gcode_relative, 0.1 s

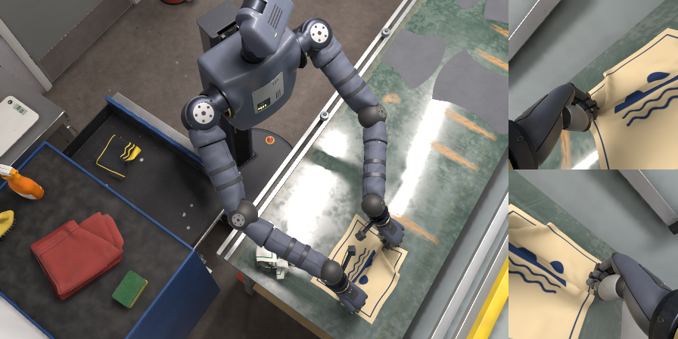R 747 -159 42, -1 1 -100, 97 26 -1, 0, tips 14 56 117, 22 50 123, 4 51 123, -12 58 122, -28 60 109. L 688 59 30, 0 -1 -100, -96 -26 0, 0, tips 14 -50 120, 22 -58 125, 4 -57 125, -12 -53 122, -28 -55 110. Base. Camera 697 -503 1581, -31 23 -92, 63 78 -2

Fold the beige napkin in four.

T1 G91 G1 X-0.9 Y-1.7 Z8.9 A0.4 B0.3 C-0.2 S20.5
T1 M100 (thumb) -0.2 -8.1 -1.0
T1 M100 (index) 0.9 8.0 0.1
T1 M100 (middle) -0.2 5.3 -0.1
T1 M100 (ring) 0.0 7.9 0.0
T1 M100 (little) 0.9 6.5 0.0
T2 G91 G1 X-1.2 Y-0.3 Z8.8
